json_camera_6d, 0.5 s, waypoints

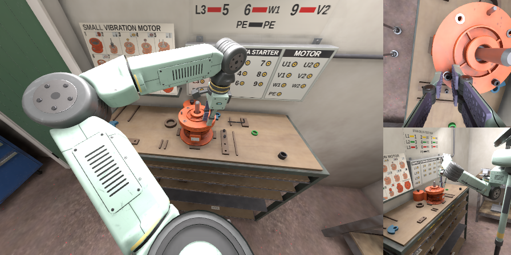R 71 -32 524, -11 63 77, -7 -77 63, 16. Base. Head 9 43. Camera 495, 0 -73 -68
{"arm": {"position": [0.071, -0.032, 0.524], "rotation": [-0.992, -0.009, -0.129, -0.075, -0.774, 0.629], "gripper": 0.016}, "base": [0.000, 0.000, 0.000], "head": [0.153, 0.754]}

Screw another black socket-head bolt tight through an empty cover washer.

{"arm": {"position": [0.070, -0.032, 0.524], "rotation": [-0.752, -0.554, 0.357, 0.651, -0.540, 0.533], "gripper": 0.008}, "base": [0.000, 0.000, 0.000], "head": [0.152, 0.754]}
